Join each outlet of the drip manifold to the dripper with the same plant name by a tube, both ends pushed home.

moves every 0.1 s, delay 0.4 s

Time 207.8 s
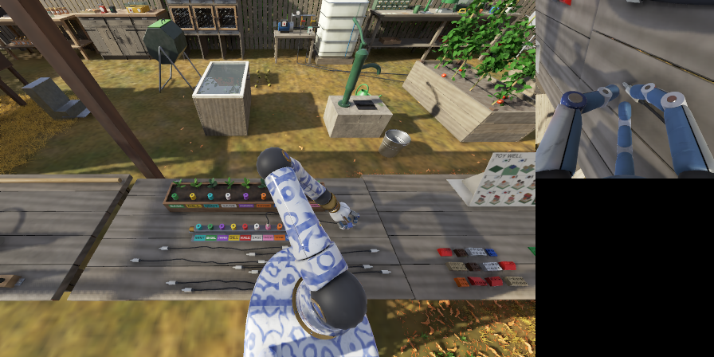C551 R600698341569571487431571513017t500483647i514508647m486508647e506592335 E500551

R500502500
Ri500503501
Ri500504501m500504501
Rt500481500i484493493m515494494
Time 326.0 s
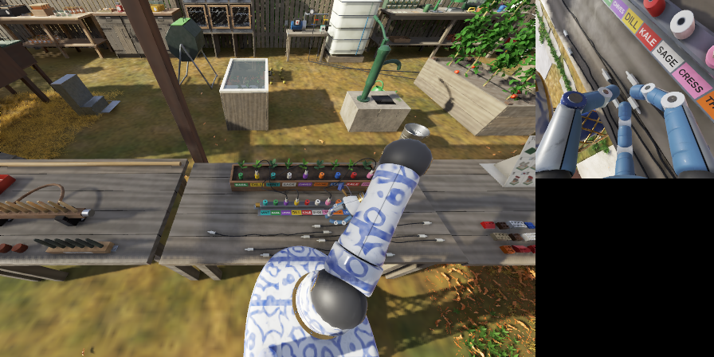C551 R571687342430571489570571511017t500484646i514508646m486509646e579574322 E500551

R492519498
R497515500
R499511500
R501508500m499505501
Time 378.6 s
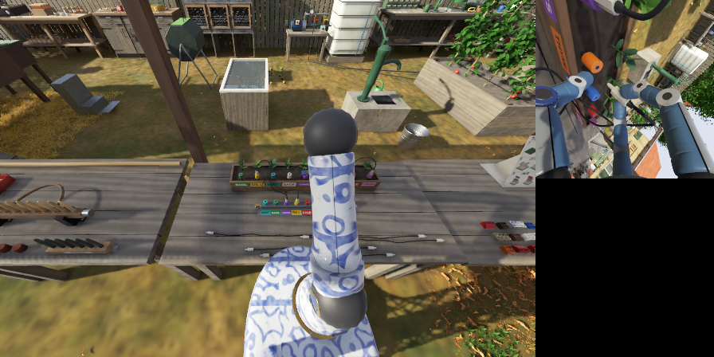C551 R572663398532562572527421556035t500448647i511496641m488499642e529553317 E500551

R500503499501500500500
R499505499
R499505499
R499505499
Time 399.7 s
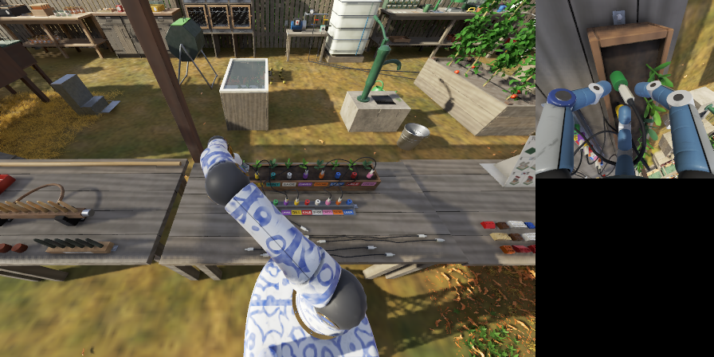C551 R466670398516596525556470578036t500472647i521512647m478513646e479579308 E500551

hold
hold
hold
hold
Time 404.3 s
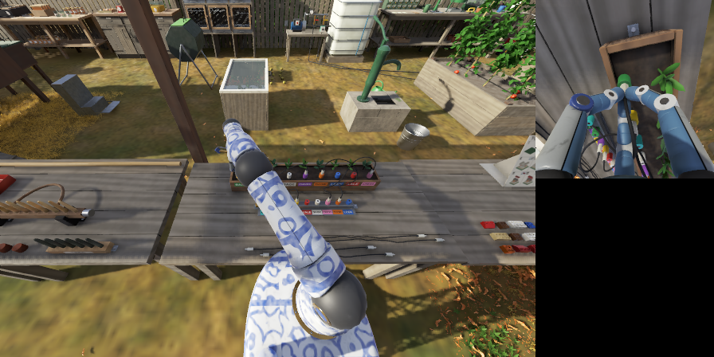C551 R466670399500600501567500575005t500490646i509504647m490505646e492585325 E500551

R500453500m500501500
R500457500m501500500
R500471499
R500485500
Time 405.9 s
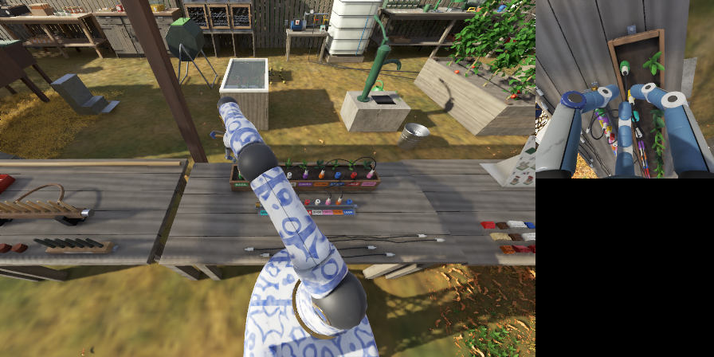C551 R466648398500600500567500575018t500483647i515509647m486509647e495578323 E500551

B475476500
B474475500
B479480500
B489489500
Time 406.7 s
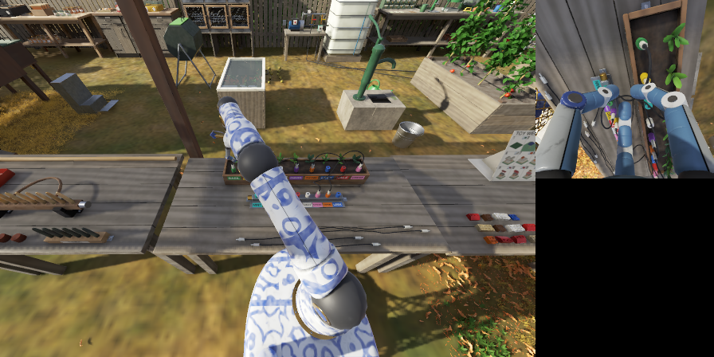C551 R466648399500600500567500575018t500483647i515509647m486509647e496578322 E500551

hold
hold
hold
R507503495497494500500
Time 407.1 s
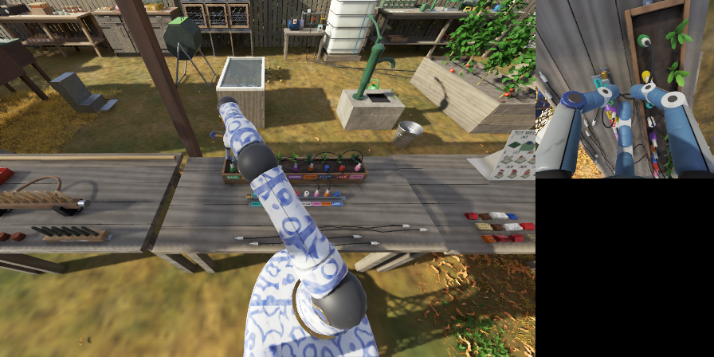C551 R466648398500600500567500575018t500483647i515509647m486509647e495578323 E500551

R514507490493487499500
R520511486489480498500
R524513484487476498500
R525514482486475498500
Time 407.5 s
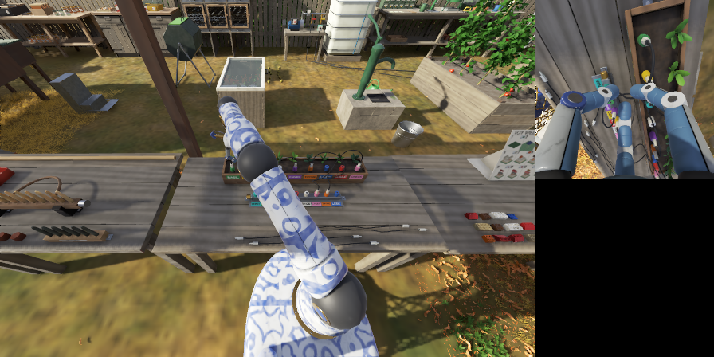C551 R466648399500600500567500575018t500483647i515509647m486509647e495578323 E500551

R526513481486475498500
R526512480486475497500
R527510480486474497500
R527509479486474497500
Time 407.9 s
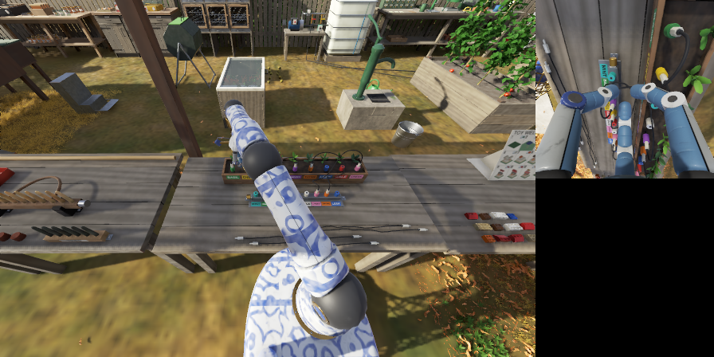C551 R474652393504599486544511589018t500483647i515508647m486509647e499578325 E500551

R527507479486475498500
R528507479486475498500
R528508479486474497500
R527511478486474497500
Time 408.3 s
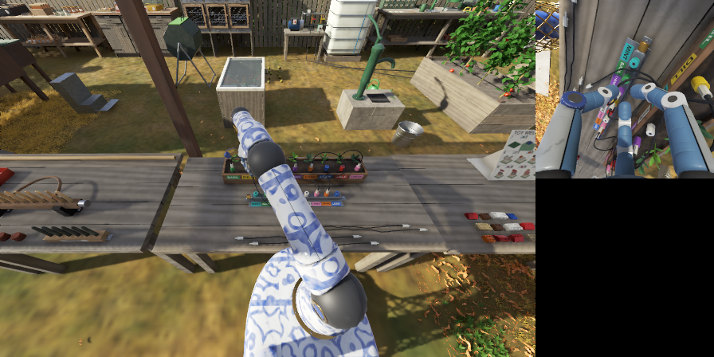C551 R484657385513595472514527595018t500483647i515508647m486509647e501579327 E500551

R528515477486475497500
R529521477486475497500
R529528477486475497500
R530534476487476498500
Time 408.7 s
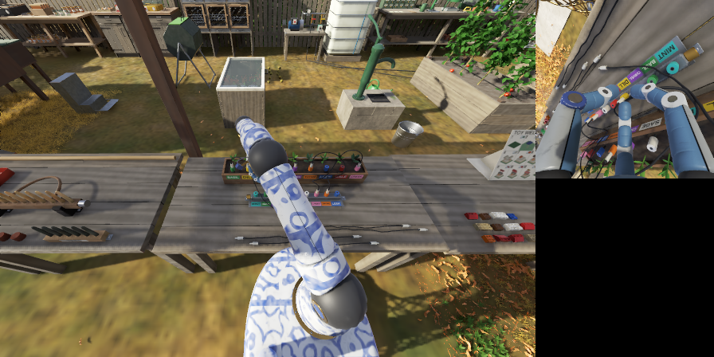C551 R498661374531586460475548584018t500483647i515508647m486509647e501578326 E500551

R529538477489478498500
R520534484494487499500
R511527492498496499500e494513503
R505516497
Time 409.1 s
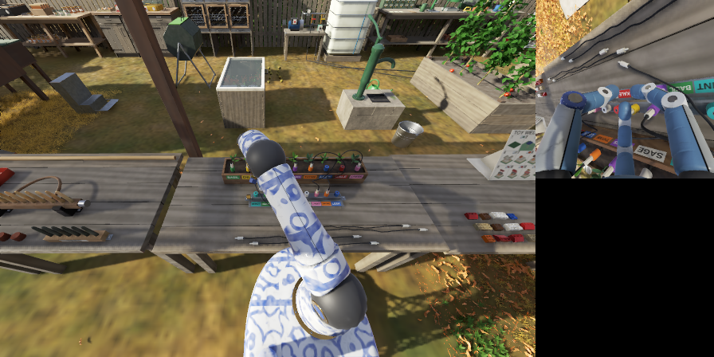C551 R511669364549576458450565558018t500483647i515508647m486509647e500577325 E500551

hold
hold
hold
hold
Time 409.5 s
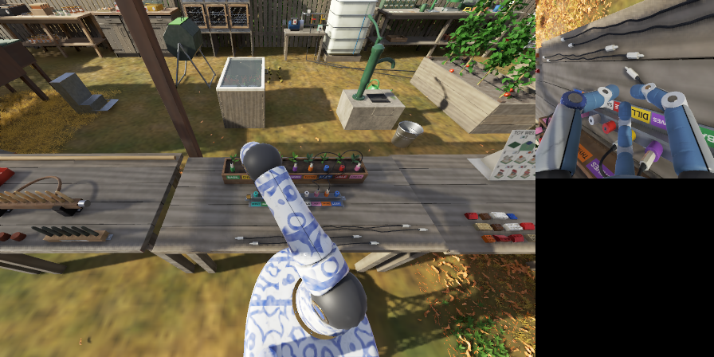C551 R520682357559571461441571539018t500483647i515508647m486509647e498581326 E500551

hold
R500499501
hold
hold
hold
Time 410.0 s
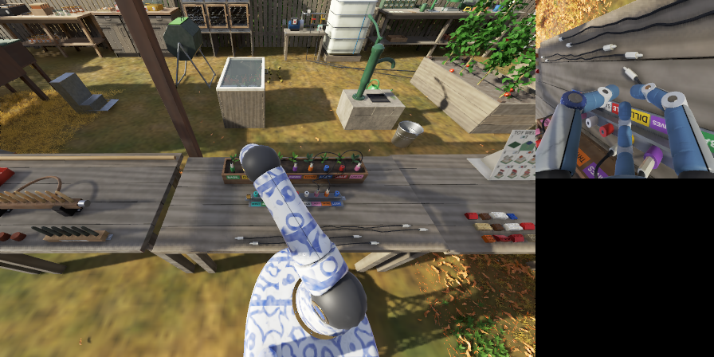C551 R521685357559571461441571539018t500483647i515508647m486509647e497582326 E500551

R506507495
R513514490
R519521486
R522525484
R520526485
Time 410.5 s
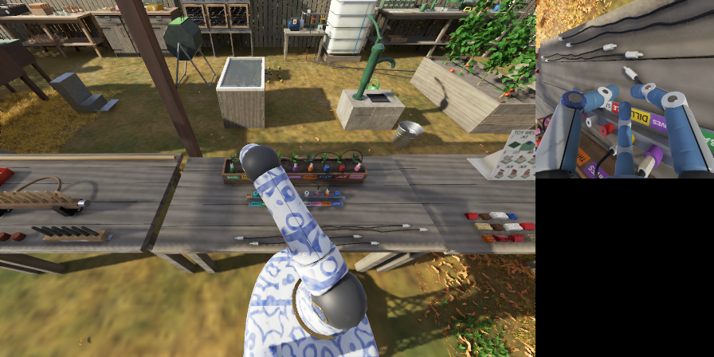C551 R521685357559571461441571539018t500483647i515508647m486509647e497582326 E500551

R516524488
R509520494
R504517497
R501511499
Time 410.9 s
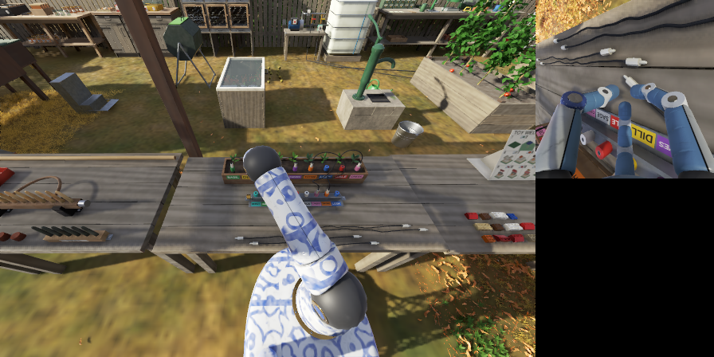C551 R528693351559570461441571539018t500483647i515508647m486509647e498584328 E500551

R500507500
Ri500503501
R501504499i500505502m499505502
Rm499506502
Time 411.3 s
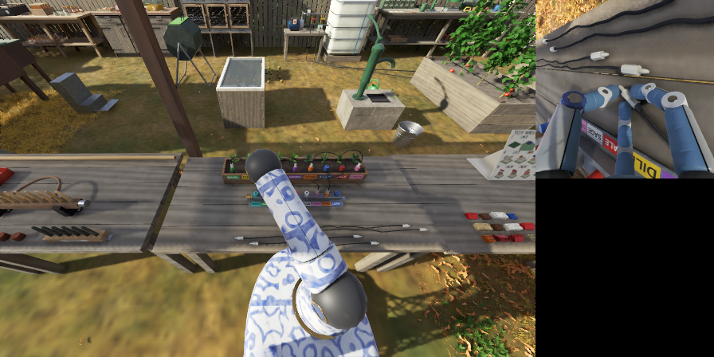C551 R533702348559570461441571539017t500483647i515508646m486508646e498589330 E500551

Ri501507502m499507502
Rt500489500i488498498m512498498
Rt500471501i478492485m521493487
Rt500470500
Rt500475500i480496487m519496488
Ri482499489m518500490
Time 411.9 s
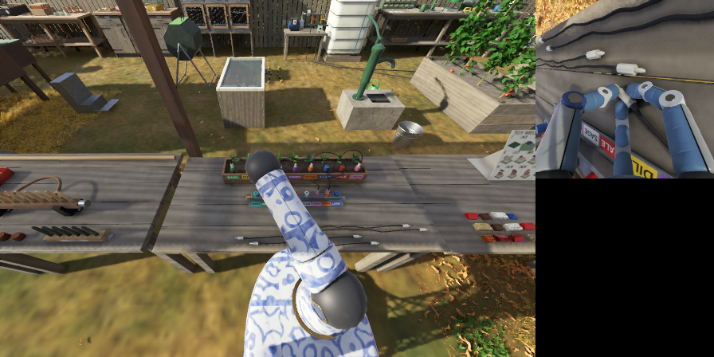C551 R532703348559571461441571539015t500483647i514503645m486503645e498589330 E500551

Ri482500490
hold
hold
hold
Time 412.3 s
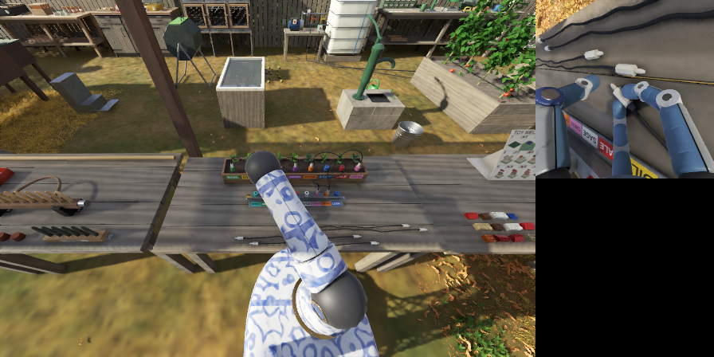C551 R533704348559571461441571539029t500456647i511498643m488498643e498590330 E500551

hold
Ri479495486m522495485
Ri478495484
hold
Ri478497486m521498487
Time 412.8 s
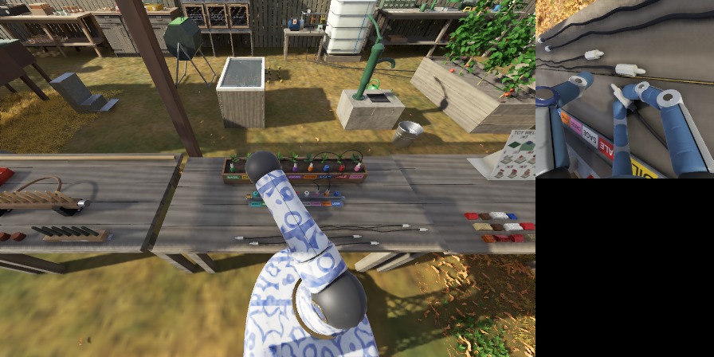C551 R533704348559571461441571539035t500448647i511499643m488499643e498590330 E500551

Ri479498487
hold
hold
hold
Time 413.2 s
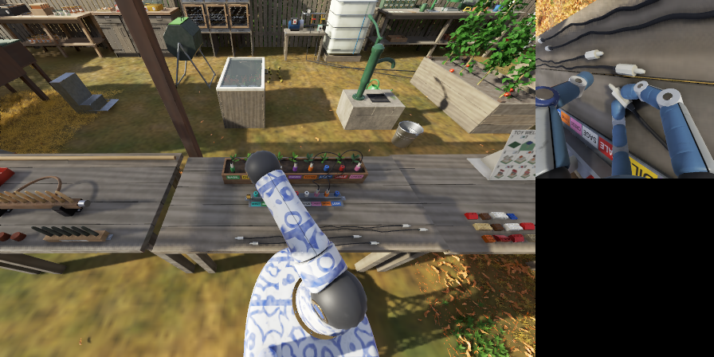C551 R532704348559571461441571539035t500448647i511497641m488496641e498590330 E500551

hold
R500484500
R500467501501501501500
R496453504508504505500
R491445508515507508500
R488444510519509510500
R486448511522510512500
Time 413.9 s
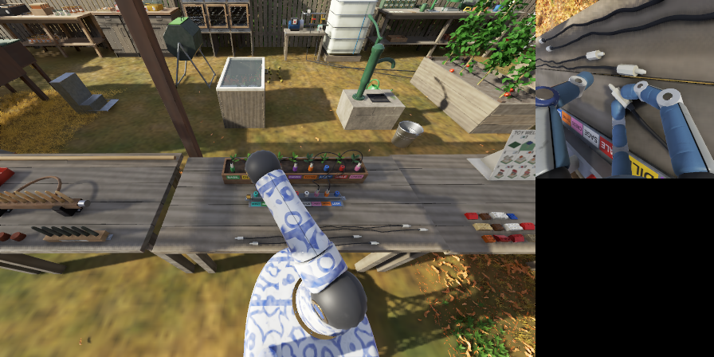C551 R533702348559571461441571539035t500448647i511497641m488497641e498588329 E500551

R485452512523511513500
R485457512523511513500
R485470512523511513500
R484484513523511513500
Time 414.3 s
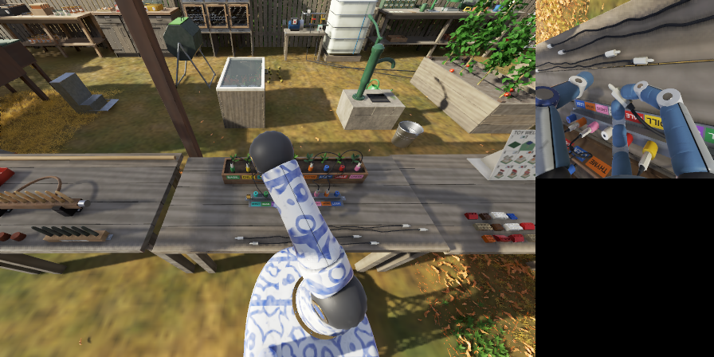C551 R530683351550581469439558554035t500448647i511497641m488497641e504564319 E500551

R484493513523511513500
R483497513524511513500
R483499513524511513500
R483501512524511513500
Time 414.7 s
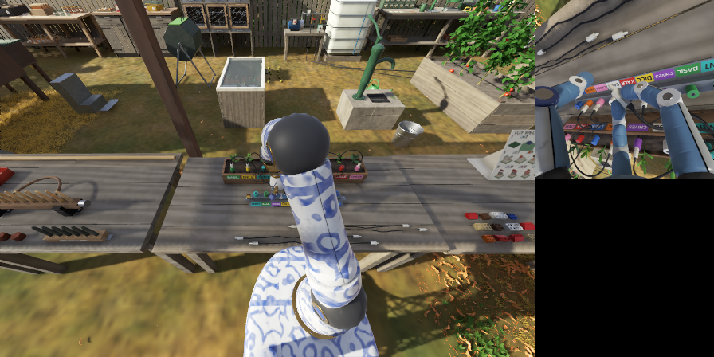C551 R521663358528596498443518580035t500448647i511497641m488497641e514545302 E500551

R483505513524511513500
R481510513524510513500
R480515514524510513500e453523500
R481520515524511512500e448533508
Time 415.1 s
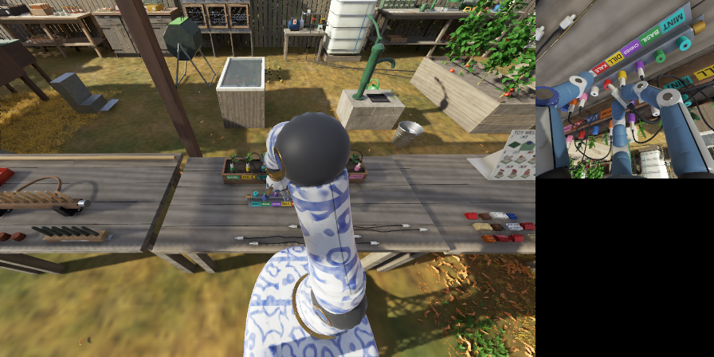C551 R515661363513596525455483588035t500448647i511497641m488497641e515540293 E500551

R483528517523510511500e445546516
R485536518520508510500
R491537515512505506500
R498530510
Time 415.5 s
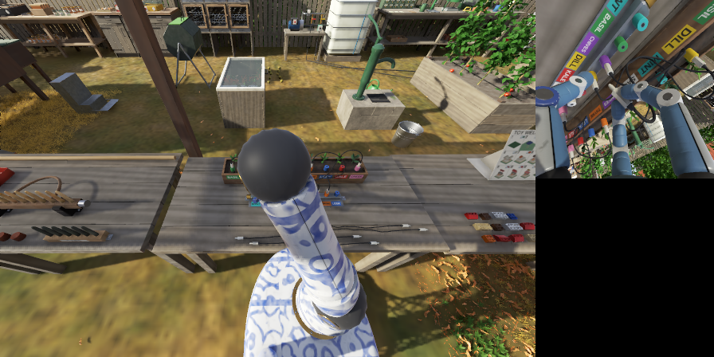C551 R507664370502583555476447581035t500448647i511497641m488497641e501545290 E500551

R500518504
hold
R500501500
hold
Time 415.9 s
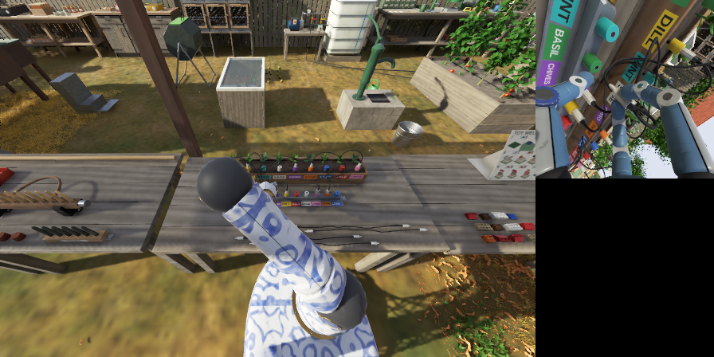C551 R500678379500562578498422562035t500448647i511497641m488497641e482565298 E500551

hold
R500502499
R499504498
R499505497499499500500
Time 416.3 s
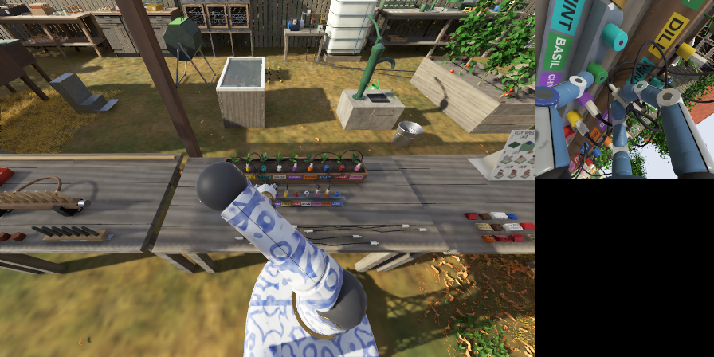C551 R499682380500562579498421562035t500448647i511497641m488497641e479570301 E500551

R499505498
R500505499499500500500
R500505501
R501504502
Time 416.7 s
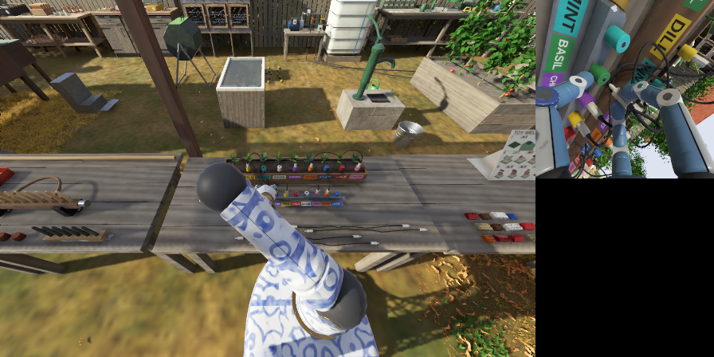C551 R499683379500562579497421562035t500448647i511497641m488497641e479571301 E500551

R502504502
R502505501
R501505499
R500505498
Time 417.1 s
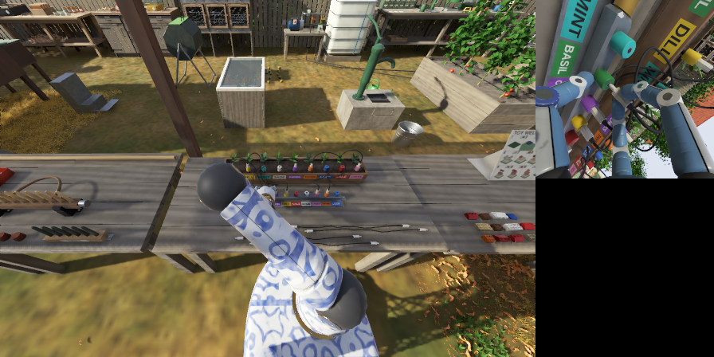C551 R499685379500563578497422563035t500448647i511497641m488497641e479572302 E500551

R500506498
R500506499
R500505500
hold
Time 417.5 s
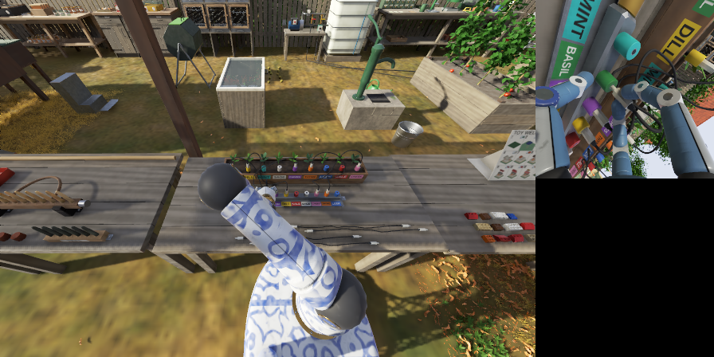C551 R499687379499563578497422563035t500448647i511498641m488497641e478574303 E500551

R500502500
hold
hold
R500502501498500500500t500502499i500508503m500508503
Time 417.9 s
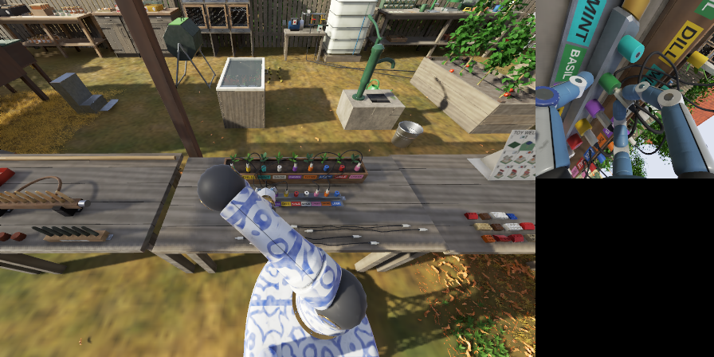C551 R499688379499562578497422562034t500448647i511499641m488499642e478575304 E500551

R500501501495500500500t500508499i505510505m496511505
R500500501488501501500t500511500
R499498501480503501500t500512500
R500494500472504502500t500512500
R500490499466504502500t500512500i501501501
R501486503464504501500t500501500i507504500m493504500
